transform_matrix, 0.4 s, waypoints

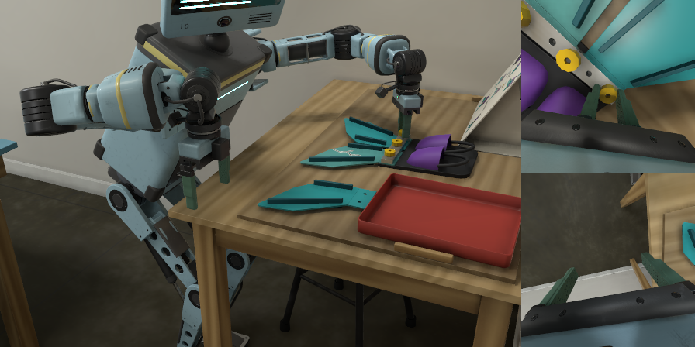R 384 -458 169, 0 0 -100, 0 100 0, 110. L 587 280 52, 1 0 -100, -54 84 -1, 27. Base. Camera 963 -1298 703, -43 79 -44, 88 47 -3
right matrix: -1.000 0.000 0.001 0.384 0.000 1.000 0.000 -0.458 -0.001 0.000 -1.000 0.169; gripper: 0.110
left matrix: -0.841 -0.541 0.006 0.587 -0.541 0.841 -0.003 0.280 -0.004 -0.006 -1.000 0.052; gripper: 0.027
base: 0.000 0.000 0.000

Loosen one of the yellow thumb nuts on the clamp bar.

right matrix: -1.000 0.000 0.000 0.385 0.000 1.000 0.000 -0.458 0.000 0.000 -1.000 0.169
left matrix: -0.077 -0.997 0.007 0.588 -0.997 0.077 -0.001 0.280 0.000 -0.007 -1.000 0.051; gripper: 0.000
